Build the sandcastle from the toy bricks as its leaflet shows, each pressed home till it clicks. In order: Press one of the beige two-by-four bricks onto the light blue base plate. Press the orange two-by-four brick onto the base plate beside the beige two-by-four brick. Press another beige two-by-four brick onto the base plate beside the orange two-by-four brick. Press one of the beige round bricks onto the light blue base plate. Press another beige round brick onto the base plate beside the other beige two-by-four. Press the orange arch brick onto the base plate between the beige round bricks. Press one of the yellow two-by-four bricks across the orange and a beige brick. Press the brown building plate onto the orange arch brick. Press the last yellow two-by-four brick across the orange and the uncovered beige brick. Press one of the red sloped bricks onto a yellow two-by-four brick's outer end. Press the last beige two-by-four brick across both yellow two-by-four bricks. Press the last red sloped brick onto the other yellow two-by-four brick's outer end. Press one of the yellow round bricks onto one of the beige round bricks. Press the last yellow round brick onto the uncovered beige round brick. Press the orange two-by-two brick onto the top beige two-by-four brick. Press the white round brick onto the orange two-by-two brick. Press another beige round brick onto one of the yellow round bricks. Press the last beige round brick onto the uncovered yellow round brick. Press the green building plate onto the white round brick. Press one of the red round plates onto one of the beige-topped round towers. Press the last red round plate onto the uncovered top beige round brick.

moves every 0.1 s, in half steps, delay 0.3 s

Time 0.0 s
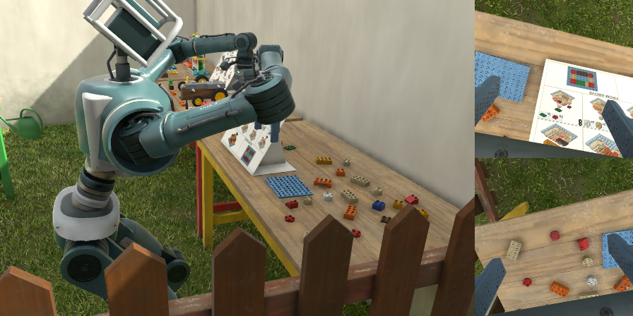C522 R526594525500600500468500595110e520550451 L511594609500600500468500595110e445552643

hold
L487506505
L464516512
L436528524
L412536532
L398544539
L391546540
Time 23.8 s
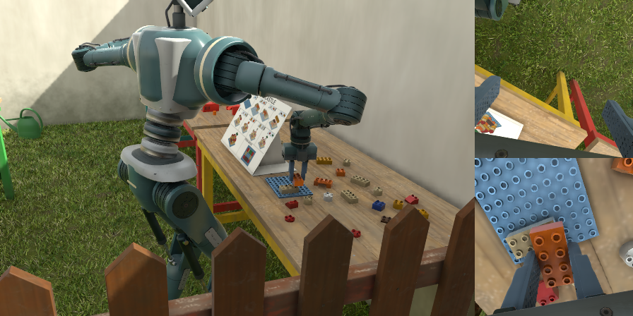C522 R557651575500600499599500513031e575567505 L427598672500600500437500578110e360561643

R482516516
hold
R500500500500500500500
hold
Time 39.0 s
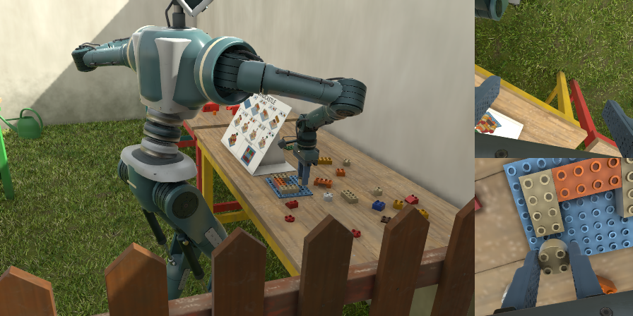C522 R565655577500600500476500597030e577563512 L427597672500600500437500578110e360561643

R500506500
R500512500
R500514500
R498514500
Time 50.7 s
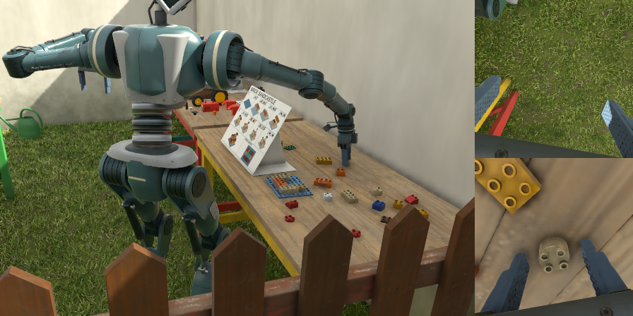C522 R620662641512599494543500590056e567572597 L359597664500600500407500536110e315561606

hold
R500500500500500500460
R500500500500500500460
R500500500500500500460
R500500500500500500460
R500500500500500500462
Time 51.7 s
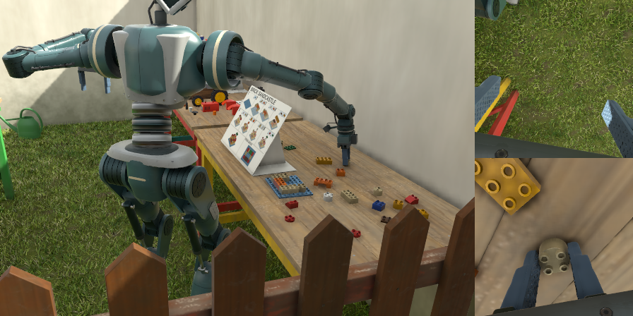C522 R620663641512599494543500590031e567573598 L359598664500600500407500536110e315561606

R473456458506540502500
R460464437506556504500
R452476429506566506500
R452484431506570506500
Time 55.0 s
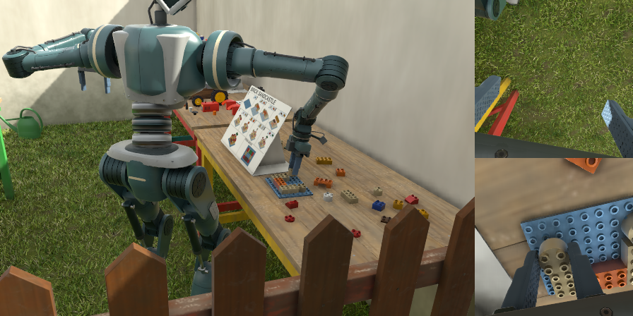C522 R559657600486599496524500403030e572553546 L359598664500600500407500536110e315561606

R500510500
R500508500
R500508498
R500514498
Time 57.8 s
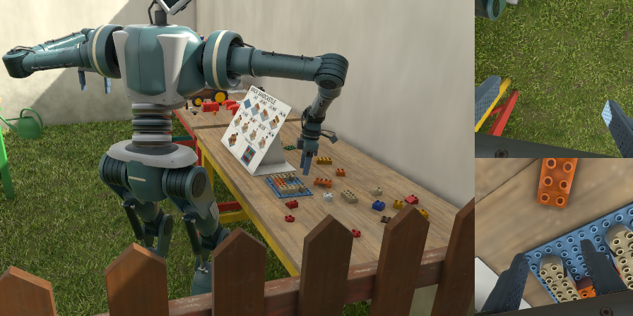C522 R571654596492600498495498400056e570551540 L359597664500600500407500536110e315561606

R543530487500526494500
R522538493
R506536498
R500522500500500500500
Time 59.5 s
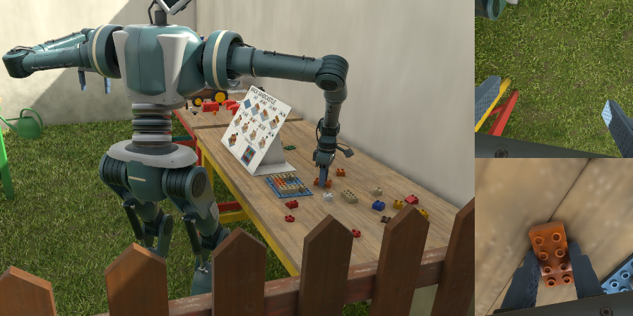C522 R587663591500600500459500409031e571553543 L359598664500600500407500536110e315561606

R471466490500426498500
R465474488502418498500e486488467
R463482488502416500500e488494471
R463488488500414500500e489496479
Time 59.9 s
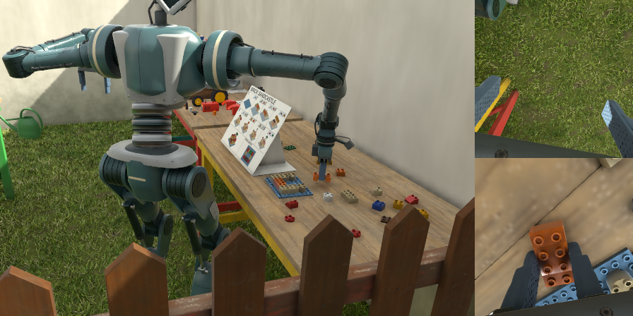C522 R585657591500600500482500402031e570550539 L359598664500600500407500536110e315561606

R463492488500414500500
R463494488500414500500
R463492490500416500500
R461492489500416500500
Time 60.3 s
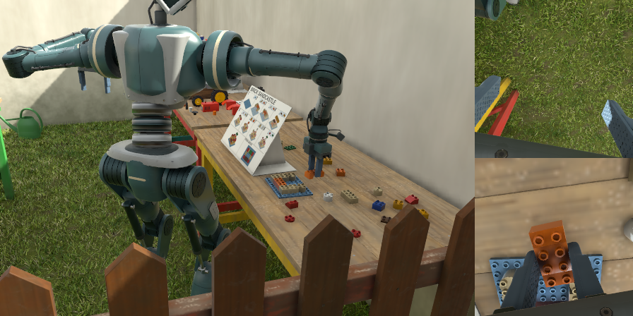C522 R576653588500600500549500413031e567548533 L359597664500600500407500536110e315561606

R460492493502416500500
R462488500502418500500
R468492506500424500500e500500498
R477506513500434500500e507510510
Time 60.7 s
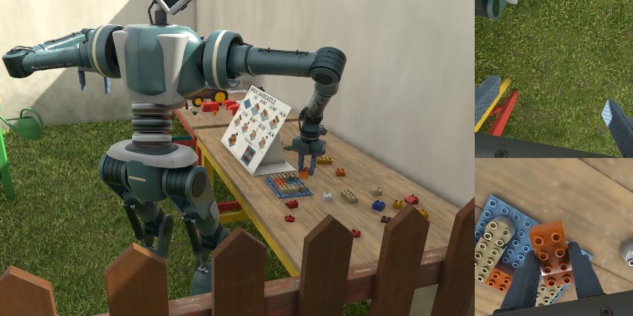C522 R568651586500600500591500458031e565546530 L359598664500600500407500536110e315561606

R487518515500446500500
R494524508500460500500
R498520502502474500500
R500512500502488500500
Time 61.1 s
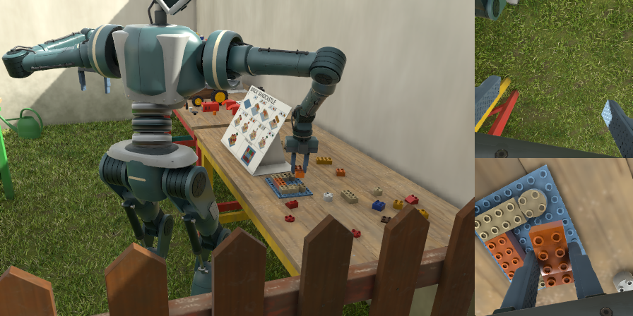C522 R562651587500600500600500509031e566546531 L359597664500600500407500536110e315561606

R500504500
hold
hold
R500504500492500497500
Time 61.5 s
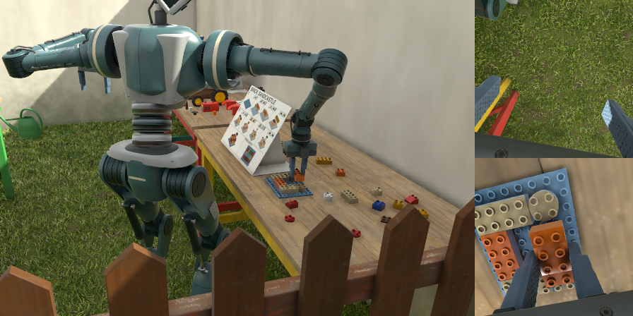C522 R562654588500600500597500525031e567547534 L359597664500600500407500536110e315561606

R500506498488500497500
R500510500490498497500
R500512500
hold
R500504502
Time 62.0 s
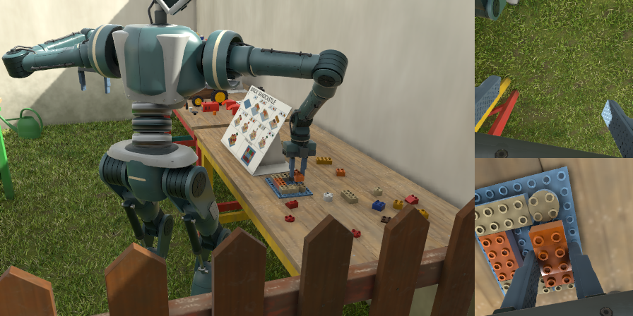C522 R562655588500600497597500525031e569549536 L359597664500600500407500536110e315561606

R500504502504502500500
R500508500508502503500
R500510498510500503500
R500510498
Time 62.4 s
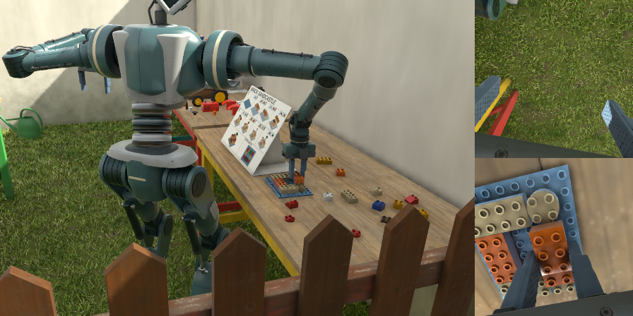C522 R562657588501600494597500526031e569550538 L359597664500600500407500536110e315561606

R500508500504500500500
R500508500
hold
hold
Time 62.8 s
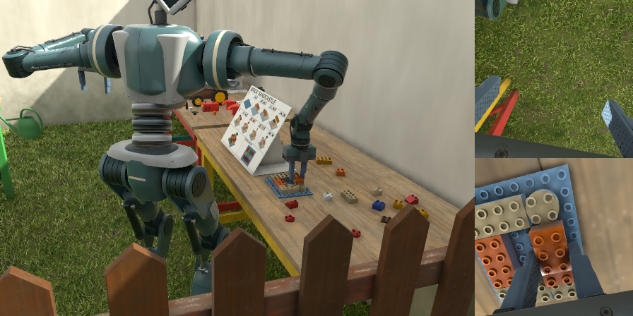C522 R562659588500600499597500525031e569549537 L359597664500600500407500536110e315561606

hold
R500500502
R500500502500498500500
R502502502
R500504502
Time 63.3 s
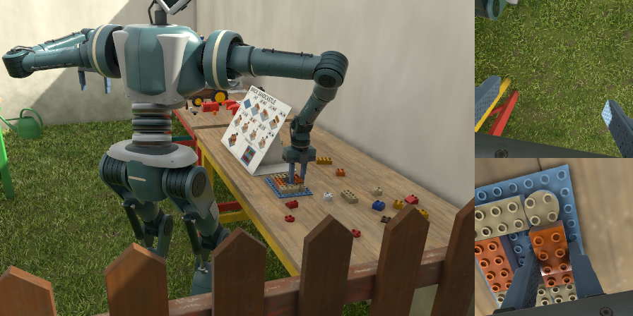C522 R562660588500600500597500525031e569549537 L359598664500600500407500536110e315561606

R500506500
R500506500
R500510500
R498514500
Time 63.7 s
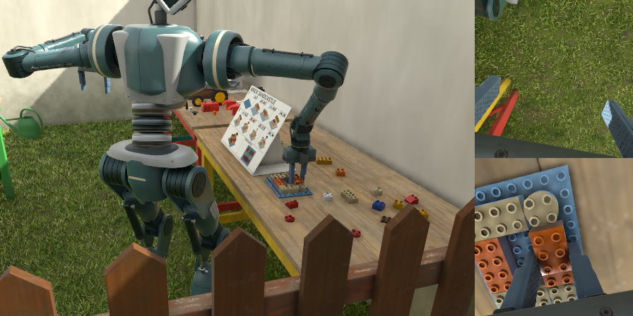C522 R562660588500600500597500526031e569550538 L359598664500600500407500536110e315561606

R496518500
R496520498
R496520498500500502500
R496518498
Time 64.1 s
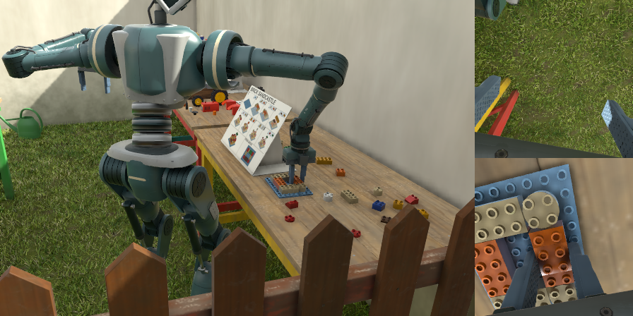C522 R562662588500600500597500526031e570550539 L359598664500600500407500536110e315561606

R498508498
R498498498
R500496498
R500496500
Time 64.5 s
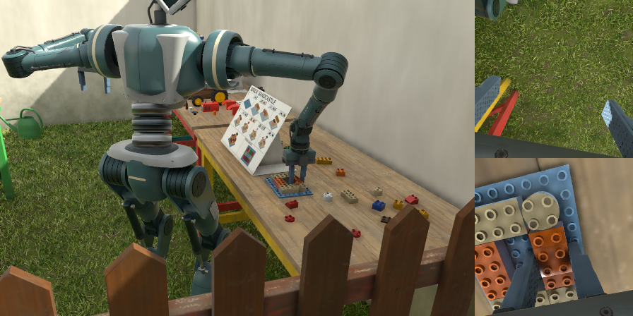C522 R562662588501600500597499526031e570551540 L358598664500600500407500536110e315561606

hold
hold
R500500500500500500512
hold
hold
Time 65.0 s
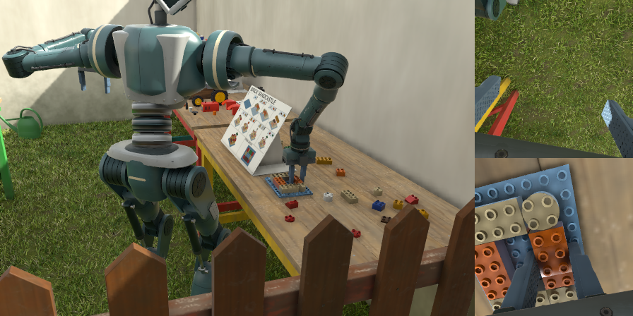C522 R562662588500600500597500526031e570551539 L359597664500600500407500536110e315561606

hold
R500496500
R502476500
R504454504500500500540
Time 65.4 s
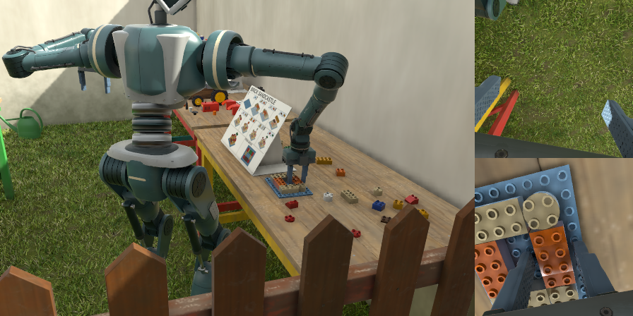C522 R562662588500600500597500526043e570551539 L359597664500600500407500536110e315561606

R514450525500502500540
R531458550500506500540
R551474579500508500536
R564486600500510500500
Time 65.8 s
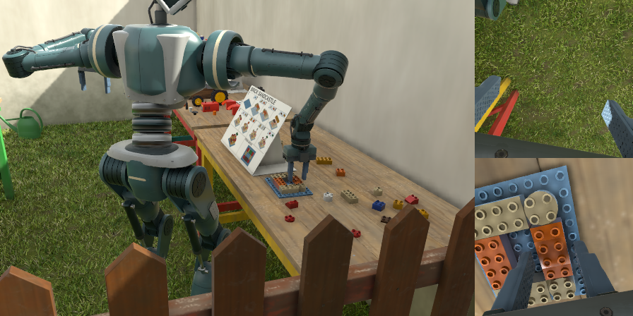C522 R562657589500600500597500526043e569549536 L359597664500600500407500536110e315561606

R569496613498512500500
R571502615500514498500
R571508613500516498500e518534599
R573510613500516498500e511530607
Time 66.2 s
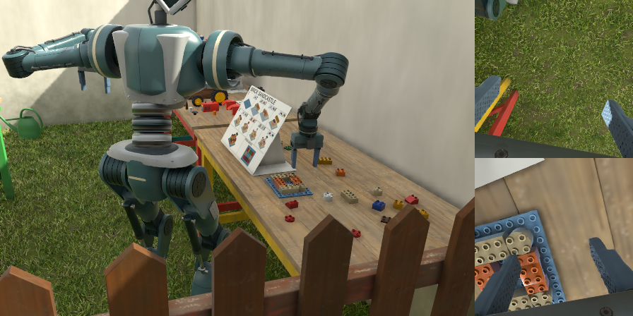C522 R571651603500600500598500520078e571551543 L359597664500600500407500536110e315561606

R569514609500512498500e503530610
R564520600500510498500e493532608
R553528584500508498500
R540536561500506498500
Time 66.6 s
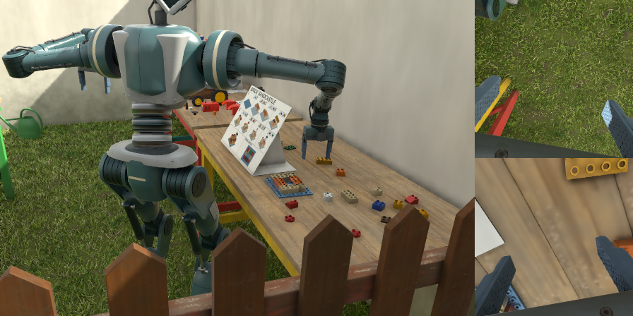C522 R586652628499600500600501509087e575559564 L359597664500600500407500536110e315561606

R524542532
R509544509
R502532498
hold
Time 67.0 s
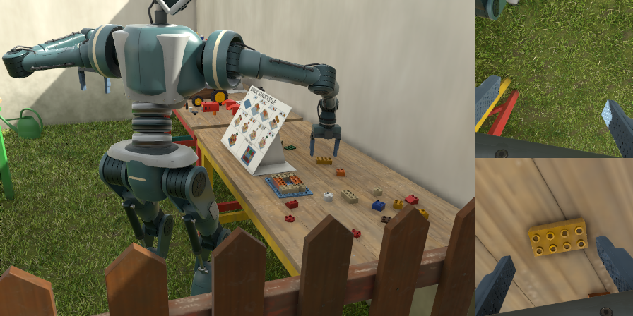C522 R596656644499600499600501504087e573566585 L359597664500600500407500536110e315561606

hold
hold
hold
R500500500500500500460
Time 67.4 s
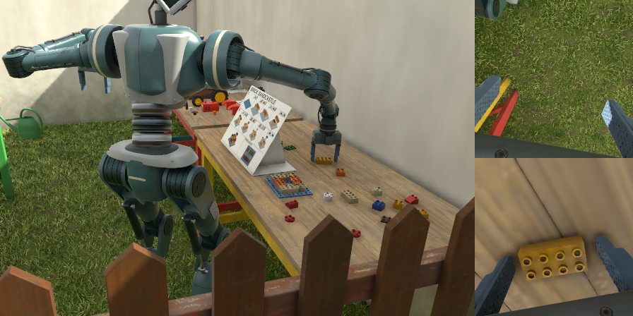C522 R598663647500600500600500503087e571570588 L359597664500600500407500536110e315561606

R500500500500500500460
R500500500500500500460
R500500500500500500460
R500500500500500500460
R500500500500500500490
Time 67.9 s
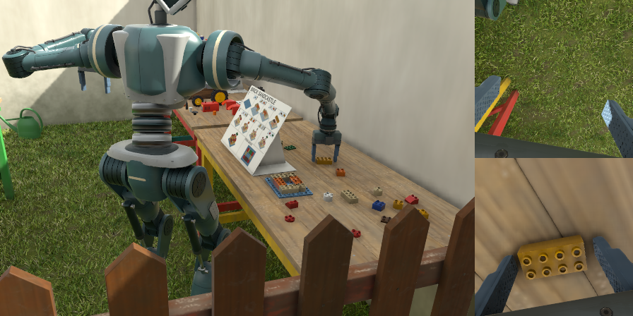C522 R598663646500600500600500503082e571570588 L359598664500600500407500536110e315561606

R500496500500500500490
R500474500500500500490
R500450500
R500440500
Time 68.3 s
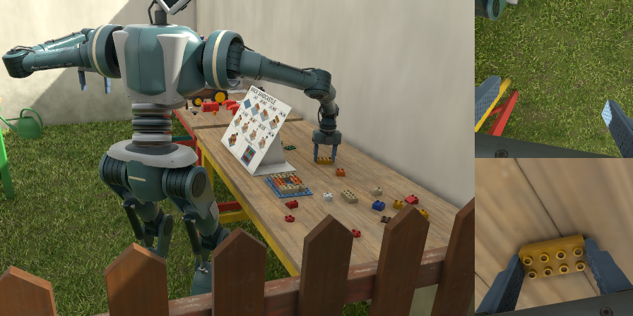C522 R598663646500600500600500503063e571570588 L359598664500600500407500536110e315561606

R500446500
R500468500
R500490500
hold
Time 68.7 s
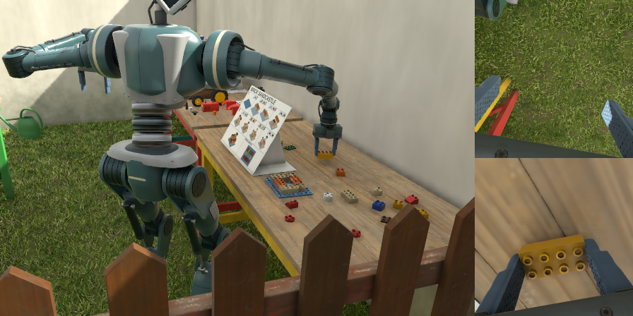C522 R598655646500600500600500503063e573565585 L359597664500600500407500536110e315561606

R500500500
hold
B497497500
B491493500
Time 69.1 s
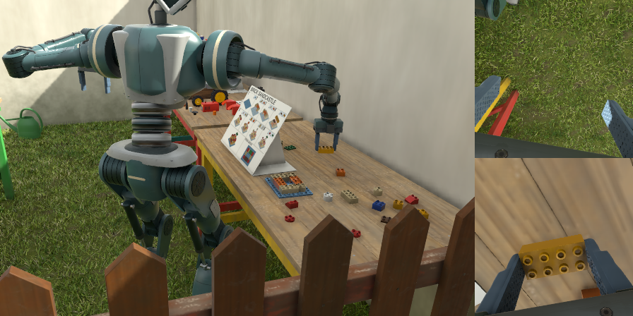C522 R598651647500600500600500503063e574564583 L359597664500600500407500536110e315561606

B484487500
B477481500
B471475500
B466471501
B462468501
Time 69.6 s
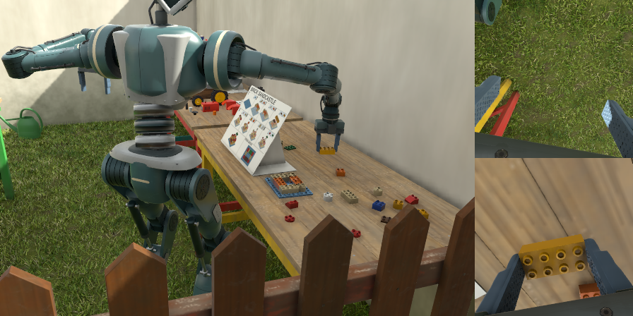C522 R600651642500600499600500503063e575564579 L360598660500600500407500536110e316561602

B458466501
B456464500
B455463500
B456462501
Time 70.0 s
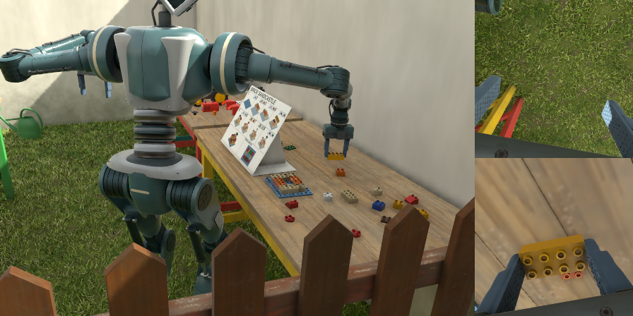C522 R605651626500600500600500503063e581564563 L366598643500600500407500536110e322561584

B457464501
B460467501
B464470500
B468473500
